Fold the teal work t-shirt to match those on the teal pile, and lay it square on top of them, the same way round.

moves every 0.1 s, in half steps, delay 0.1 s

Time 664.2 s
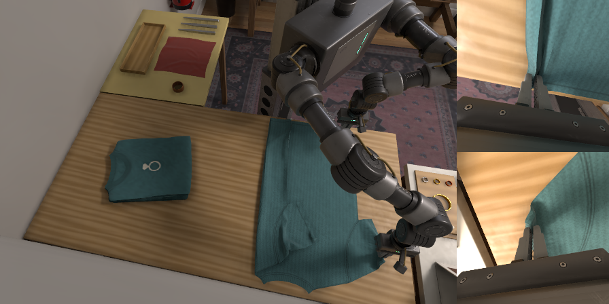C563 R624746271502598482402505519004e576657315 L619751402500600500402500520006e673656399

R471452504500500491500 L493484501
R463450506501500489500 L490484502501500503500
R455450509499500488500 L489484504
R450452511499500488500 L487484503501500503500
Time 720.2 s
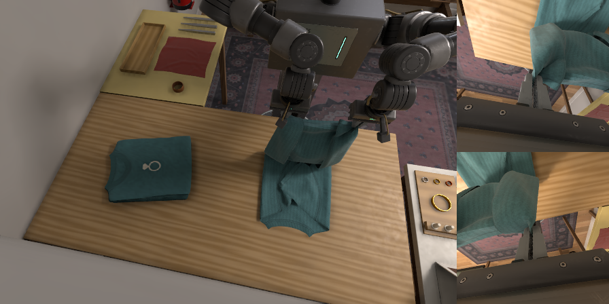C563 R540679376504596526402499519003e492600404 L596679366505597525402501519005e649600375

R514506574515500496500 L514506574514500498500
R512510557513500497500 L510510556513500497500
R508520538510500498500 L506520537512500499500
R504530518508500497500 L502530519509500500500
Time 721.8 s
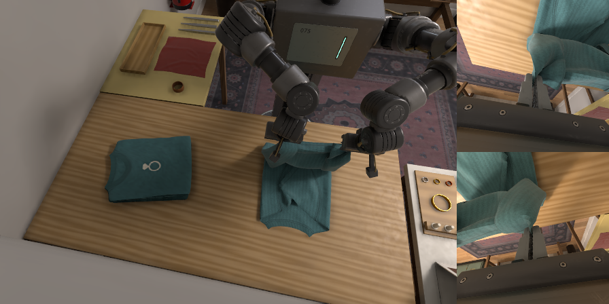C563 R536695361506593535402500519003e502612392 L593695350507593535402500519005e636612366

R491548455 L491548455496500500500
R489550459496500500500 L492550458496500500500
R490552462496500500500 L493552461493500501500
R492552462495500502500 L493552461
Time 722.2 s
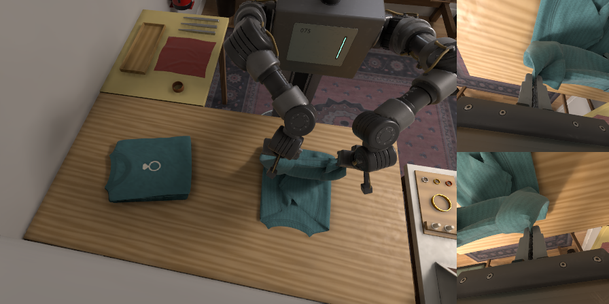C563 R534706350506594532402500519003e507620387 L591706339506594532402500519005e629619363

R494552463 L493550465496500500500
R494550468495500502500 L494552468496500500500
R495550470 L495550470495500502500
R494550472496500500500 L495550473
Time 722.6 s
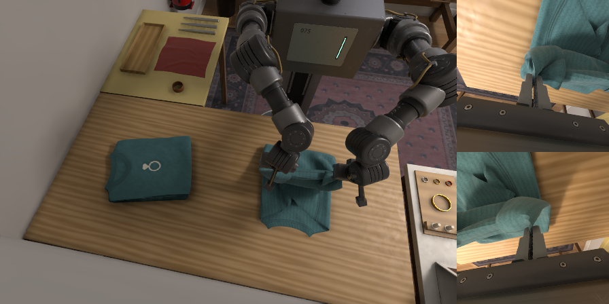C563 R533716343505595530402499519003e510628383 L589716332506595530402500519005e624627360

R495550475496500500500 L495548475496500500500
R494548477495500502500e508540488 L496548476496500500500e487540491
R495548478 L495548478495500502500
R496546480497500501500 L496546480
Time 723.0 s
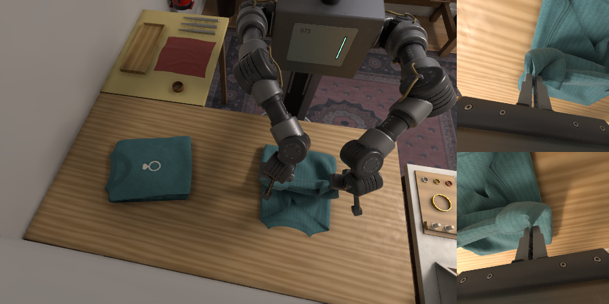C563 R532725338505596527402500519003e512637380 L588725327505596527402500519005e621635358

R497542483496500500500 L497542483496500500500
R497538487495500502500 L496538487
R496532489 L496532489
R497526492 L497526492497500501500
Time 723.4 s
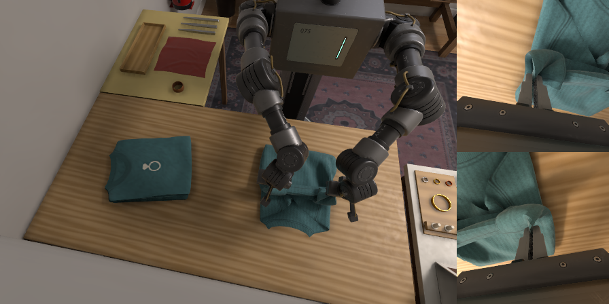C563 R531733335504597525402500519003e514644379 L588733324505597525402500519005e619643357

R499522493 L501522494
R500518496497500501500 L500518496497500501500
hold
hold
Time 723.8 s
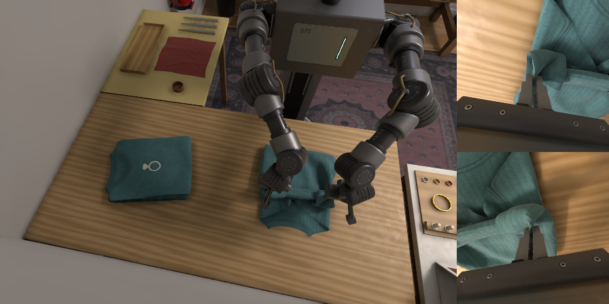C563 R531737333504597524402499519003e516648378 L588737322505597524402500519005e618646356

hold
hold
hold
hold
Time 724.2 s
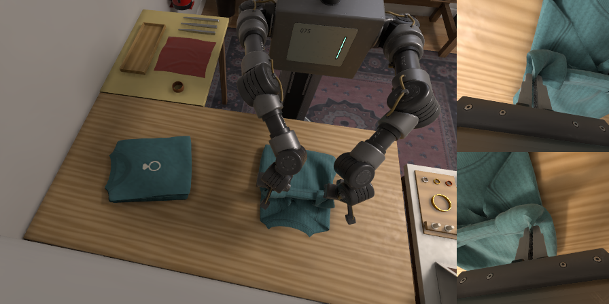C563 R531737333504597524402499519003e515648378 L587737322505597523402500519005e618646356

hold
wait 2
R500504496 L500504496
R498506490497500501500 L498506490497500501500
R496508485496500500500 L496508485495500502500e501508498
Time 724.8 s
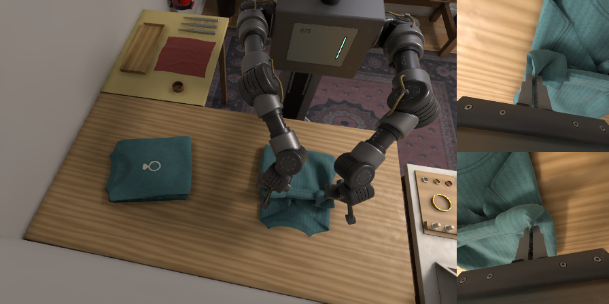C563 R531737333504597523402499519003e515648378 L587737322505597523402500519005e618647356

R496508482493500501500 L496506480492500503500e501510498
R496508480491500500500 L495508479492500503500
R496508480493500501500 L495508479493500501500
R496508482493500501500 L496508482493500501500
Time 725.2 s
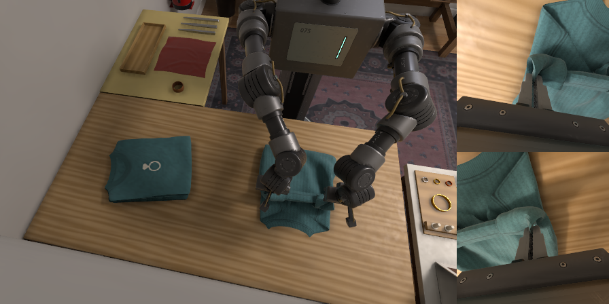C563 R530738330504598519402500519003e516649378 L587738318503598519402500519005e618649356

R498506486495500502500 L496506487
L499504493497500501500
hold
R500502500
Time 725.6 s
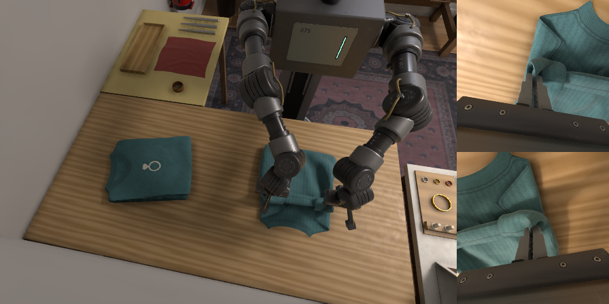C563 R530739327503599516402500519003e516651378 L586739316503599516402500519005e617650356

hold
hold
hold
R497504492495500502500e497502501 L497502492496500500500
R497504483490500502500e496508500 L495504484490500502500
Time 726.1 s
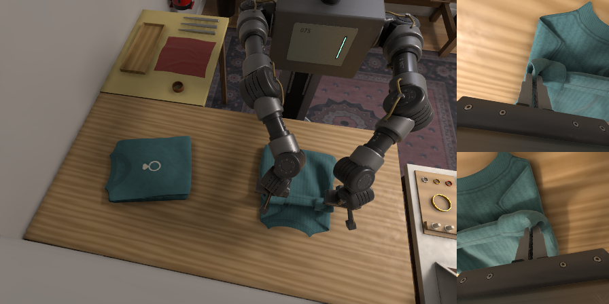C563 R530739327503599516402500519003e516651378 L586739315503599516402500519005e617650356

R495506479490500502500e496504500 L495506479490500502500
R495506479490500502500e497502501 L495506479490500502500
R496510480490500502500 L496510480490500502500
R496510482490502502500 L497510483490500502500
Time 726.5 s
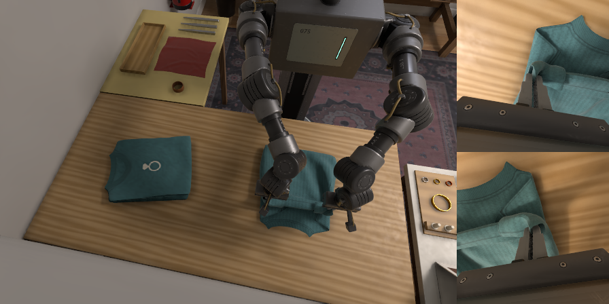C563 R529740323502600509402500519003e516653377 L585740312502600509402500519005e617651356

R496512485492500503500 L498514486492500503500e508512497
R497512487495500502500e499506497 L496512489493500501500
R499510493e501506498 L501510494
R501506498497500501500e497502501
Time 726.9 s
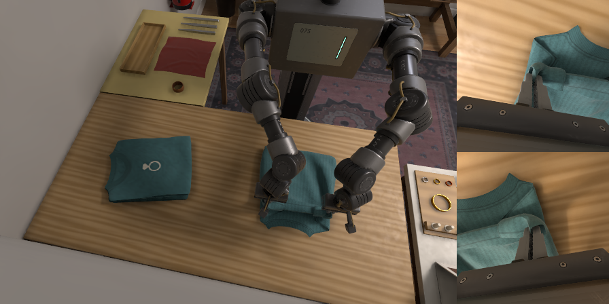C563 R528742320501600504402500519003e515655377 L584742309501600503402500519005e619653355

R500502500e497498501
R499502502500500500500e498494499
L499504502
hold
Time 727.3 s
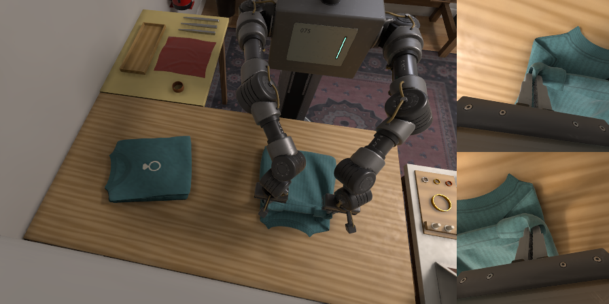C563 R528742320501600503402500519003e515656377 L585742309501600503402500519005e619653355

hold
hold
hold
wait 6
R499502497497500501511 L499502497499500502510
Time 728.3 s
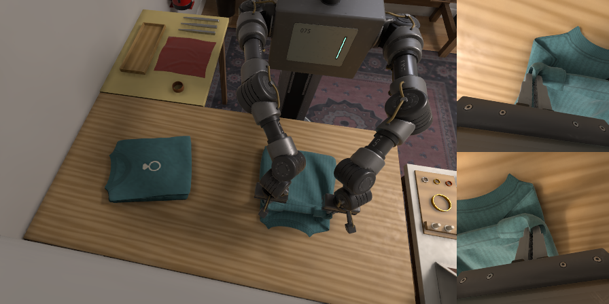C563 R528742320501600503402500519003e515656377 L585742309501600503402500519005e619653355

R499502497497500501526 L500504496496500503525
R497502496495500502500 L501504494495500502500
R497504496495500502522 L503504495495502502531
R496504496495500502500 L503504495496500500500
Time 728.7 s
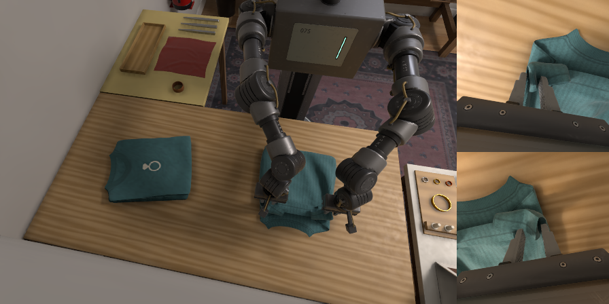C563 R528742319500600501402500519036e514655377 L585742308500600501402500519030e620653355

R496504496496500500505 L503504495496500500507
R497504496496500500500 L500506496495500502500
R497504496496500500500 L501504494495500502500
R499504497497500501500
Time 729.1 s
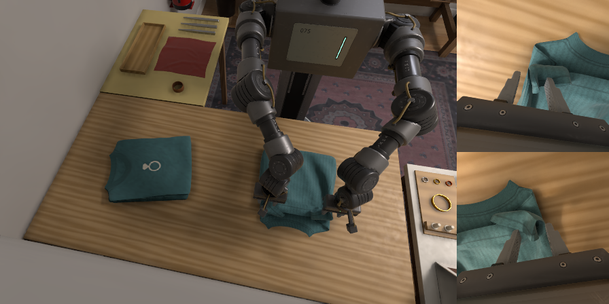C563 R527743318500600498402500519044e511655377 L585743307499600498402500519044e622653354

L501502498
hold
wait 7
R503500508 L503500508
R505500516 L503498517
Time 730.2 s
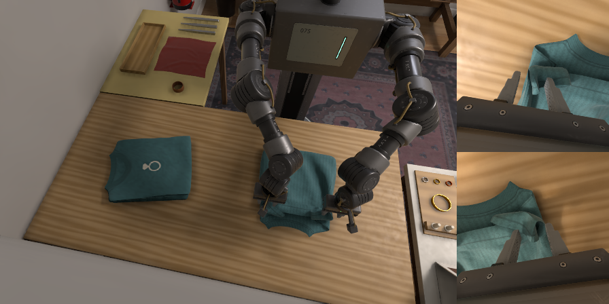C563 R527743318499600497402500519044e510655377 L585743306499600497402500519044e623653354

R508498524497500501500 L503496526498500499500
R514496529 L500496531496500500500
R515496532496500500500 L498498535496500500500
R519500529496500500500 L494500535496500500500
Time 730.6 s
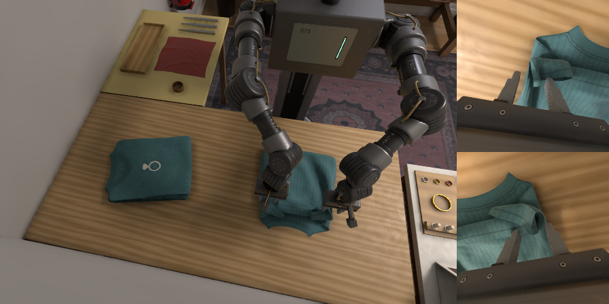C563 R529742322499600495402500519044e505652378 L585742311499600495402500519044e628651354

R522504527493500501500 L488504534495500502500
R529506523493500501500 L479506532493500501500
R534510517490500502500 L477510529492500503500
R535514511490500502500 L474514525490500502500
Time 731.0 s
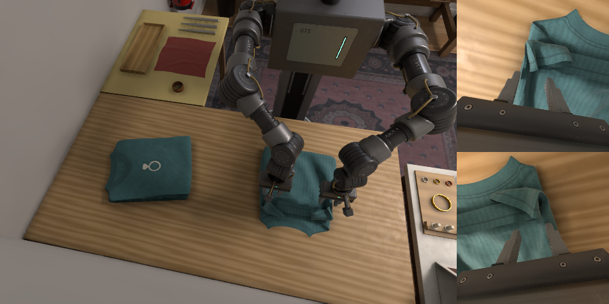C563 R532742327498600492402500519044e500650379 L584742317498600492402500519044e632649353

R524522505490500502500 L484522514490500502500
R511526501493500501500 L491526504492500503500
R500526496495500502500 L500526496495500502500
R496522494 L499522493496500500500
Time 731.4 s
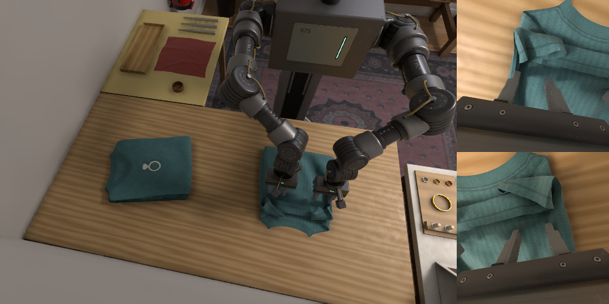C563 R538746329497599485402500519044e501652379 L580746321497599485402500519044e632651353

R497514492497500501500 L498514490
R498508490 L496508489
R497502483 L496502485499500502500
R495502478498500499500 L496502480
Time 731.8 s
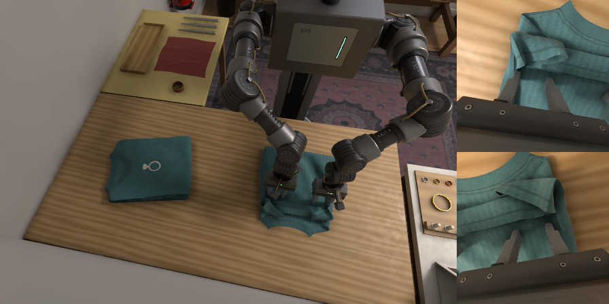C563 R537749327496598483402500520044e502654378 L579749319497598483402501519044e631653353

R495502473497500501500 L495502473497500501500
R495502470497500501500 L495502470496500500500
R492502467496500500500 L492502467496500500500
R492502467496500500500 L493502465496500500500
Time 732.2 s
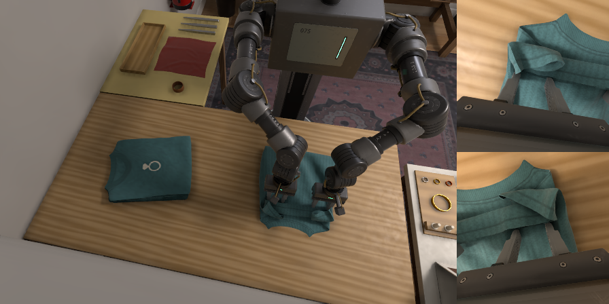C563 R537749322496598482402500520044e504655378 L578749314497598481402500519044e629654353

R493502465495500502500 L493502465495500502500
R493502465495500502500 L493502465495500502500
R493502465495500502500 L495502466495500502500
R493502465495500502500 L493502465495500502500
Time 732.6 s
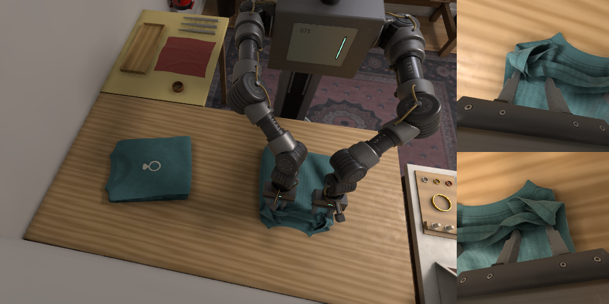C563 R535749315496598478402500520044e507657378 L577749307496598478402500519044e626656353

R493502465493500501500 L493502465495500502500
R495502466493500501500 L492504467493500501500
R493502465493500501500 L493502465493500501500
R493502465493500501500 L493502465493500501500
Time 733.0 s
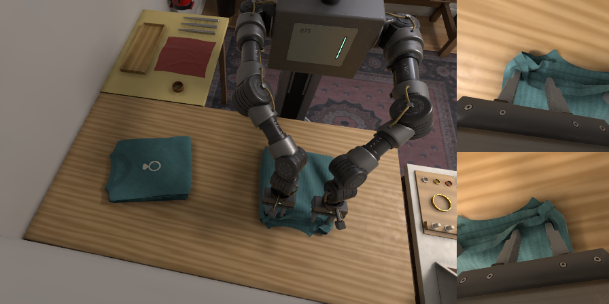C563 R534749308495597474402500519044e511659377 L576749300495597475402500519044e622658354

R495502466493500501500 L493502465493500501500
R494502468492500503500 L494502468493500501500
R494502472492500503500 L495502470493500501500
R496500476 L494502477493500501500
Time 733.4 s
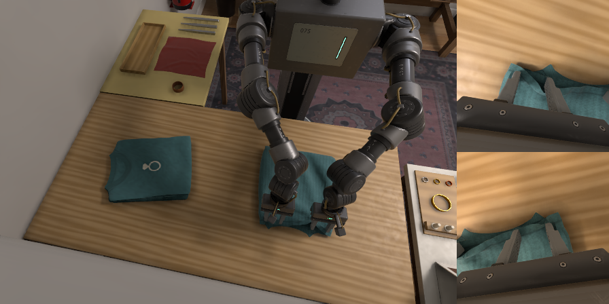C563 R532749302494595470402500520044e516662377 L574749293495595470402500519044e618660355

R496502482496500500500 L496502482495500502500
R496502487496500500500 L498500486495500502500
R497502492 L499502493
hold
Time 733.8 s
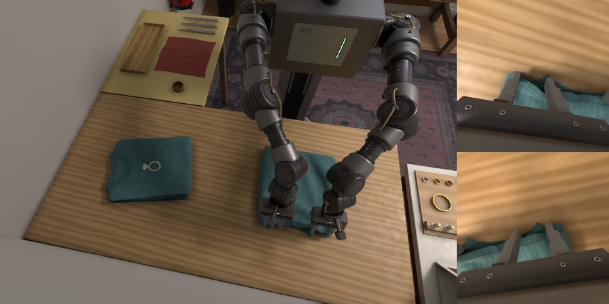C563 R532749298494594467402500519044e518665377 L574749290494594467402500519044e617662355

hold
hold
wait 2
R504490506503502499507 L504496502503500499507
R506476514505506498500 L507490504
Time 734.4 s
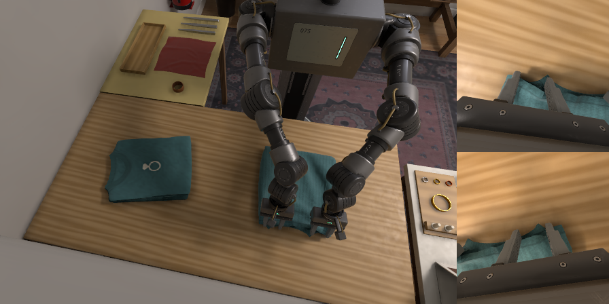C563 R532749297494594466402500519044e518665377 L573749289493594466402500519044e617662355

R508462524508508497500 L509482504
R510456530509510496500 L513476506503498499500
R513452536510514494500 L516470508504498500500
R515458541511518492500 L517470511506498501500
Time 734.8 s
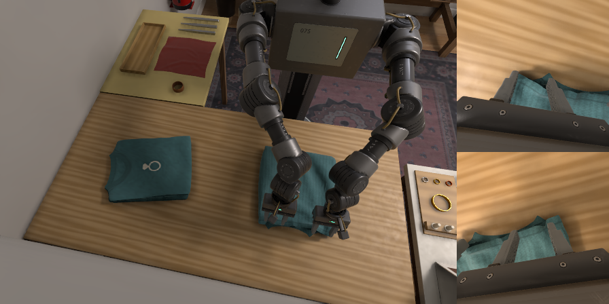C563 R533742301494595471403501524051e516658377 L575745290494594468402500519051e619659355

R520472550511522492500 L521466511506496501500
R527484554509526491500 L524464514507496499500
R535492560509528491500 L528462516507496499500
R541492561508530488500 L530466517507494499500
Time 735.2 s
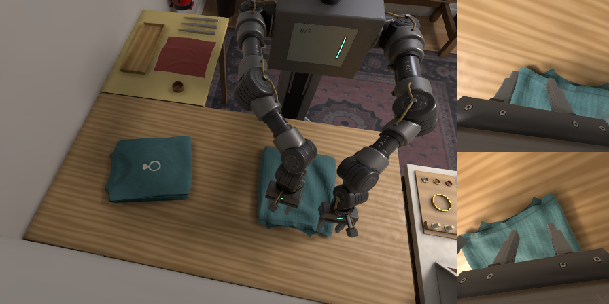C563 R537735311496597478408505539051e511652378 L579738292495596471401499517051e624653354

R550494561506534487500 L531468518509494500500
R556496562506536487500e492484503 L533472519509492500500
R560498559508536488500e504476502 L533472519508492502500e532462503
R563496558506536487500e508480502 L535474520508490502500
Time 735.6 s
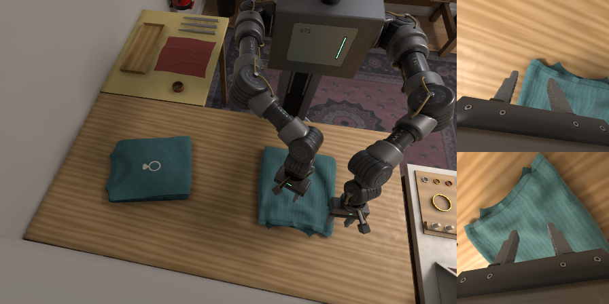C563 R546733323499599483420509559051e508650378 L585731296496597476401499512051e630647354

R564498559506536487500e508484502 L537472521509490500500
R564498559505536489500e513484502 L538476523509488500500
R562500555505538489500e515488501 L536476522509486500500
R560502554504538491500e517486502 L538478523509486500500
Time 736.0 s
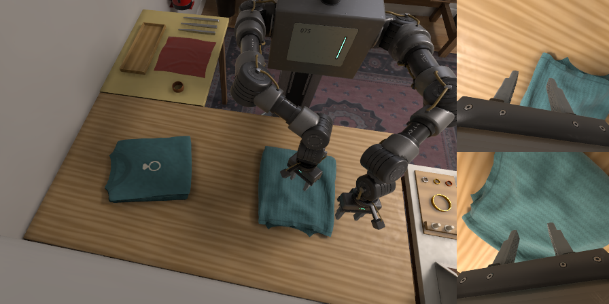C563 R557733333503599486435512575051e510647378 L592726299496598481400498506051e637641354

R560502554504536491500e521484502 L538476523509486500500
R556502553504536493500e521488502 L539478524508484502500
R552506553504536493500e522500500 L540480527508482502500
R550510552504536493500e525506499 L543482526509482500500
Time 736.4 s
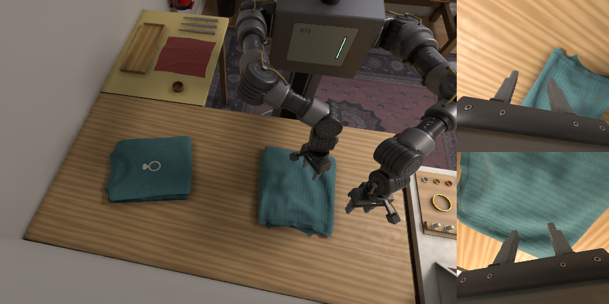C563 R571732345506599488460514591051e514646378 L600721305498599487400497495051e645637355

R549514549501536494500e529496501 L541482525509480500500
R550518547501536494500e535494502 L540486527509480500500e533476510
R547520546503536495500 L542488528509480500500e532472512
R545522545503534495500 L542490528509480500500e532474512
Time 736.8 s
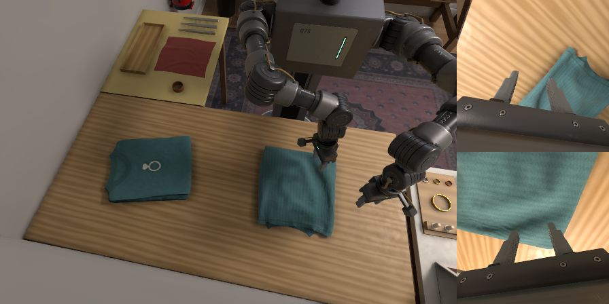C563 R580735356507599487485514598051e520647378 L608717310498600492402497481051e653634356

R539522538503530495500 L538492523507480499500
R533522532503526495500 L534496521505482498500e526482511
R527518527502522496500 L529498519505484498500e520482510
R524516523502518496500 L525498517505486498500e517480511
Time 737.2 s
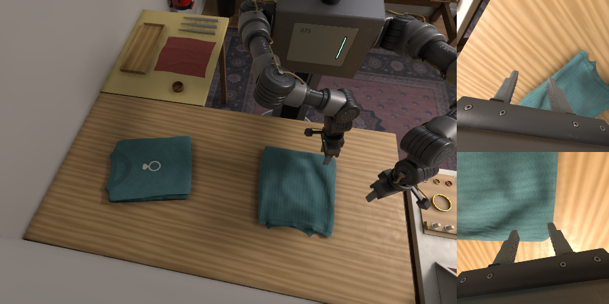C563 R589738363508599488506512599051e526651378 L616715315500600497405499468051e659631358

R520514519501516498500 L521498512504490500500e514486507
R517512515501512498500 L514502512504492500500
R509508509 L508502506
R503504504500502500500 L504502502
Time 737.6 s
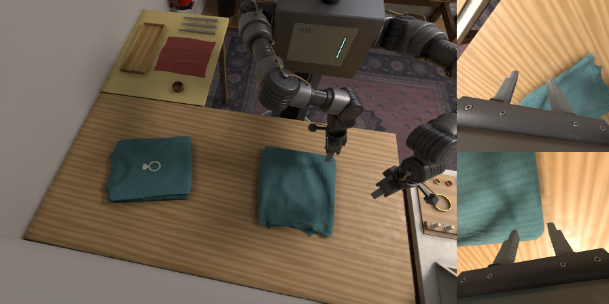C563 R592741367508599487517511598051e530654379 L620714317500600500408500461051e662629359

hold
hold
hold
R500512500
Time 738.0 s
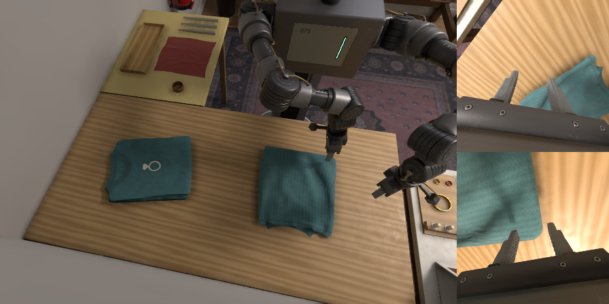C563 R593741368508599487519511598051e531654379 L621714318500600501409500459051e663629360

R499520502501500498500
R501526503
R500526500
R500526500
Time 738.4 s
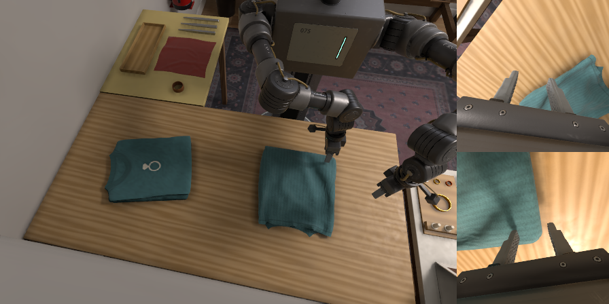C563 R593745368508599488519510598051e530657378 L621714318500600501409500459051e663629360

R500524500
R500516500
hold
hold
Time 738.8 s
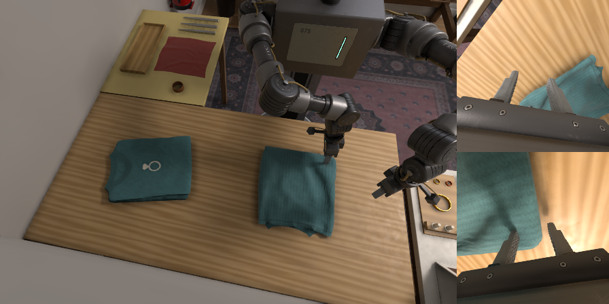C563 R593748368508599488519510598051e531660378 L621714318500600501409500459051e663629360

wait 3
R500506500
R499510502
R501512503
R501512503
R500514500
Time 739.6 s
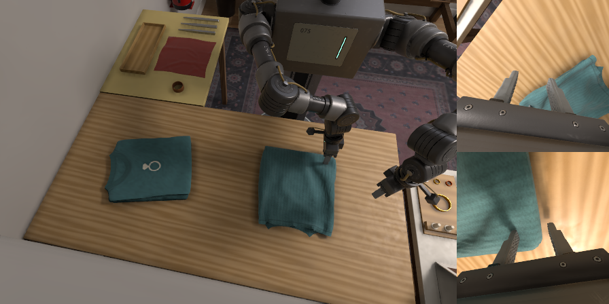C563 R593749368509599488519510598051e531661378 L621714318500600501409500459051e663629360

R500514500
R500512500
R500512500
R500512500
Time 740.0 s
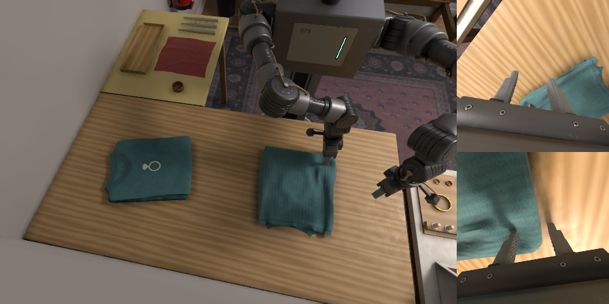C563 R593752368508599488519510598051e531662378 L621714318500600501409500459051e663629360

R500512500
R500514500
R500502500
hold
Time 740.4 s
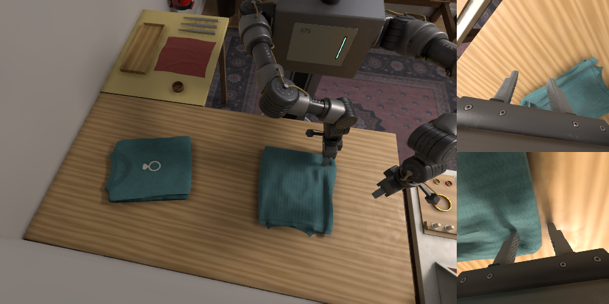C563 R593753368508599487519511598051e531664378 L621714318500600501409500459051e663629360

hold
hold
hold
hold
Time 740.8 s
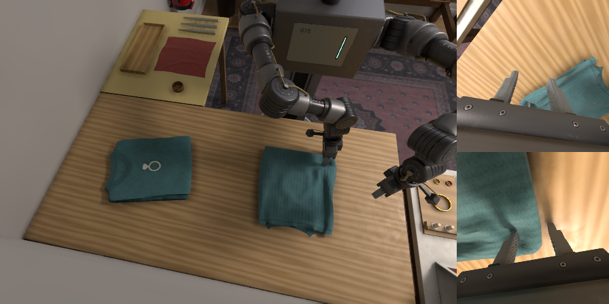C563 R593753368508599488519511598051e531663378 L621714318500600501409500459051e663629360

hold
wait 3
R500506500
hold
R500504500502500501495
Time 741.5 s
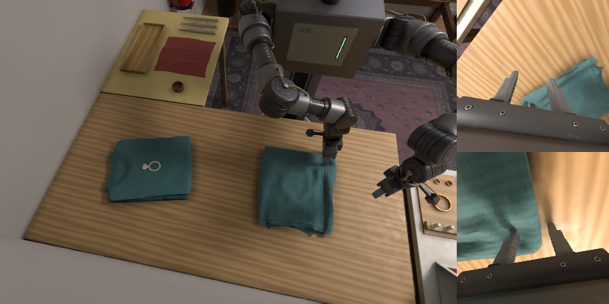C563 R593753368508599488519511598051e531663378 L621714318500600501409500459051e663629360

R499504497
R500506496500500500489
R499506493
R500504496500500500494
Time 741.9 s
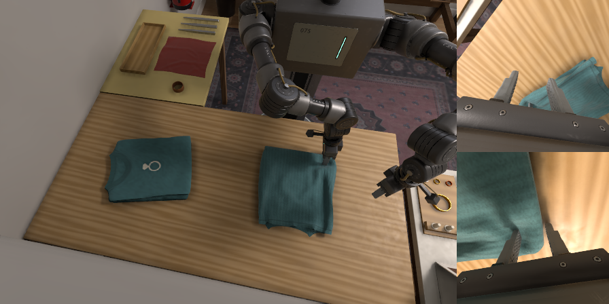C563 R593753368508599488519511598041e532663378 L621714318500600501409500459051e663629360

R498504495
R500506496503498499493
R498506495
R500506496500500500494
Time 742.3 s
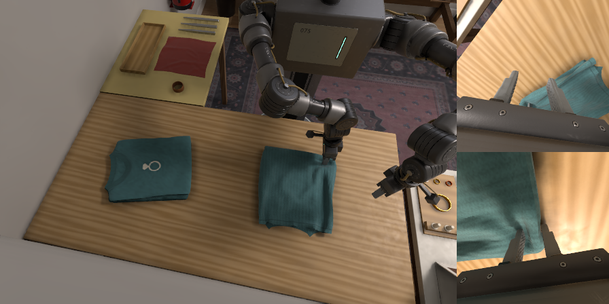C563 R593753367508599487519511598029e531663378 L621714318500600501409500459051e663629360

R499506493500500500500
R499506493500500500493
R499506493
R498506495500500500493
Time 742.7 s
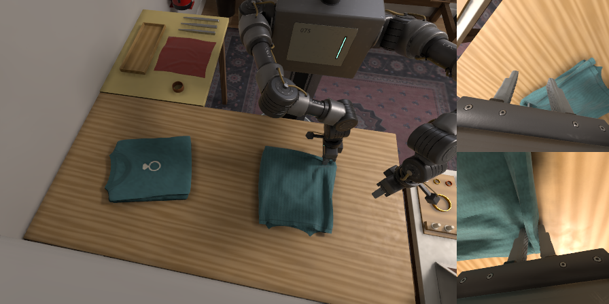C563 R593753365508599487519511598019e531663378 L621714318500600501409500459051e663629360

R498506495
R499506493503500499493
R499506493503500499493
hold
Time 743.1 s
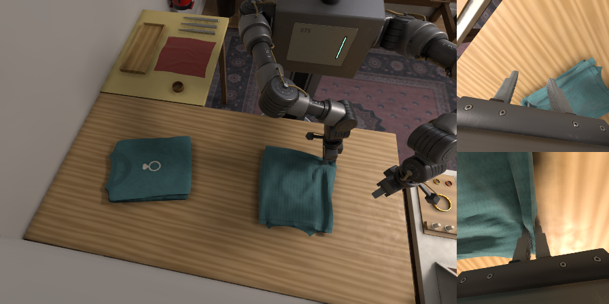C563 R593752364508599488519511598008e531663378 L621714318500600501409500459051e663629360

R500506496
hold
R499506497
hold
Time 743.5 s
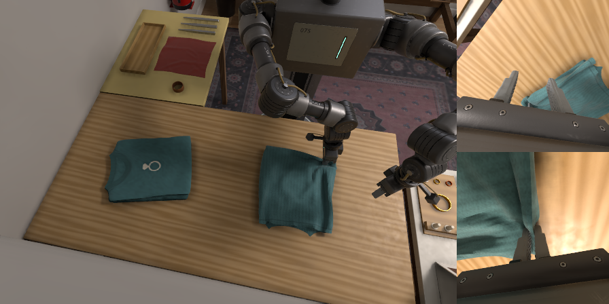C563 R593752364508599489519510598008e531663378 L621714318500600501409500459051e663629360

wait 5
R496504503499498502500
R493502510497496501500
R490500515497492501500
R488500521500490500500
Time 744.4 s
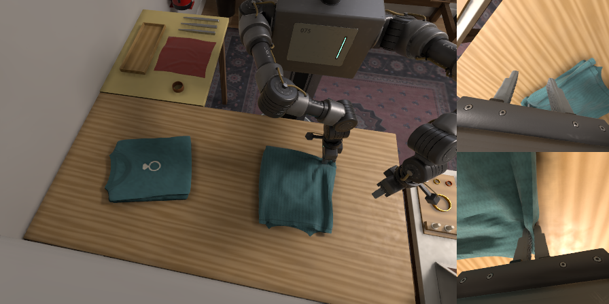C563 R592752365508599488517511598007e531663378 L621714318500600501409500459051e663629360

R483498525500488500500
R481500529500488500500
R479502534501484503500
R474502538501482503500
